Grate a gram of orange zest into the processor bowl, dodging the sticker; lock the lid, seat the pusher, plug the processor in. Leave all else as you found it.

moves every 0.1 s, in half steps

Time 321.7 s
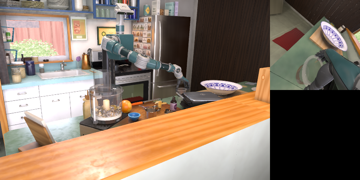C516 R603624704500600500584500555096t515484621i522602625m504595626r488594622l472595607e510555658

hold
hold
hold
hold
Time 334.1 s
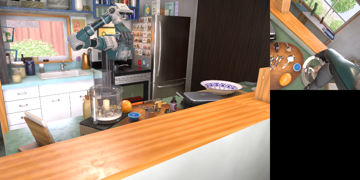C516 R481520605500600500565500424096t515485621i521602625m504594626r487592622l472593608e397518623

hold
hold
hold
hold
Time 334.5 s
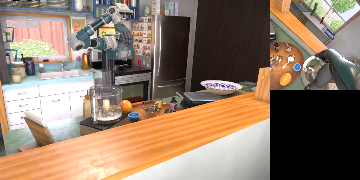C516 R481520605500600500565500424096t515485621i521602625m504594626r487592622l472593608e397518623

hold
hold
hold
hold
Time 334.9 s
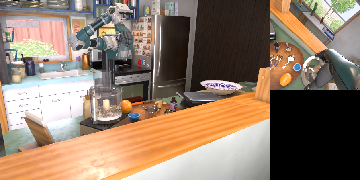C516 R481520605500600500565500424096t515485621i521602625m504594626r487592622l472593608e397518623

hold
hold
hold
hold
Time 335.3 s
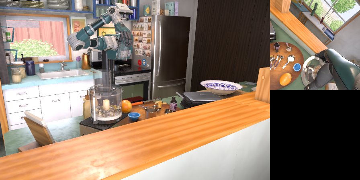C516 R481520605500600500565500424096t515485621i521602625m504594626r487592622l472593608e397518623

hold
hold
hold
hold
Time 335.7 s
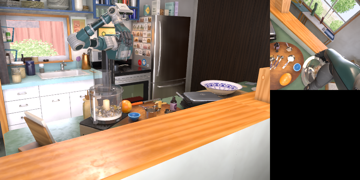C516 R481520605500600500565500424096t515485621i521602625m504594626r487592622l472593608e397518623

hold
hold
hold
hold
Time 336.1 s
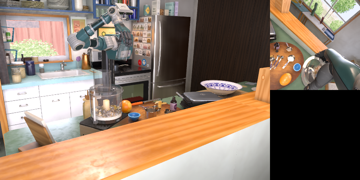C516 R481520605500600500565500424096t515485621i521602625m504594626r487592622l472593608e397518623

hold
hold
hold
hold
